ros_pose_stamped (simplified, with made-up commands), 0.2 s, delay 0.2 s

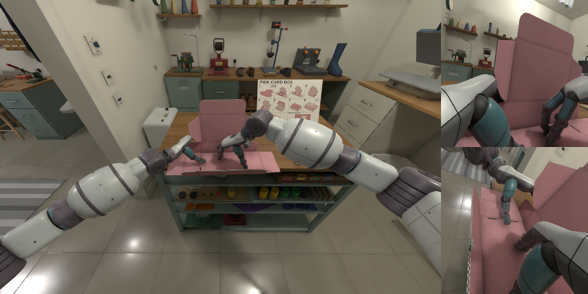R 738 -56 850, -5 -9 -99, 56 82 -10, 119, tips 22 -13 152, 30 127 154, 6 130 154. L 798 87 863, 24 -75 -62, -92 3 -39, 87, tips 21 -5 153, 30 -112 154, 6 -112 154. Base. Head 0 40. Camera 231 0 1361, 77 0 -64, 0 -100 0
right_pose: {position: {x: 0.7379, y: -0.0557, z: 0.8499}, orientation: {x: -0.293, y: -0.955, z: 0.050, w: 0.012}}
right_gripper: {position: 0.1190}
right_thumb: {thumb_x: 0.0217, thumb_y: -0.0132, thumb_z: 0.1521}
right_index: {index_x: 0.0297, index_y: 0.1271, index_z: 0.1544}
right_middle: {middle_x: 0.0057, middle_y: 0.1297, middle_z: 0.1543}
left_pose: {position: {x: 0.7976, y: 0.0870, z: 0.8627}, orientation: {x: 0.566, y: -0.699, z: 0.408, w: 0.161}}
left_gripper: {position: 0.0867}
left_thumb: {thumb_x: 0.0215, thumb_y: -0.0046, thumb_z: 0.1532}
left_index: {index_x: 0.0296, index_y: -0.1120, index_z: 0.1544}
left_middle: {middle_x: 0.0060, middle_y: -0.1116, middle_z: 0.1545}
base: {forward: 0.0000, left: 0.0000, turn_left: 0.000}
head: {pan: 0.000, tilt: 0.699}

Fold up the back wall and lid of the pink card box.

right_pose: {position: {x: 0.7344, y: -0.0572, z: 0.8359}, orientation: {x: -0.287, y: -0.954, z: 0.079, w: 0.029}}
right_gripper: {position: 0.1188}
right_thumb: {thumb_x: 0.0217, thumb_y: -0.0131, thumb_z: 0.1521}
right_index: {index_x: 0.0298, index_y: 0.1284, index_z: 0.1538}
right_middle: {middle_x: 0.0077, middle_y: 0.1270, middle_z: 0.1564}
left_pose: {position: {x: 0.7945, y: 0.0821, z: 0.8500}, orientation: {x: 0.583, y: -0.687, z: 0.417, w: 0.119}}
left_gripper: {position: 0.0859}
left_thumb: {thumb_x: 0.0218, thumb_y: -0.0051, thumb_z: 0.1535}
left_index: {index_x: 0.0301, index_y: -0.1108, index_z: 0.1545}
left_middle: {middle_x: 0.0060, middle_y: -0.1116, middle_z: 0.1544}
base: {forward: 0.0001, left: -0.0002, turn_left: 0.000}
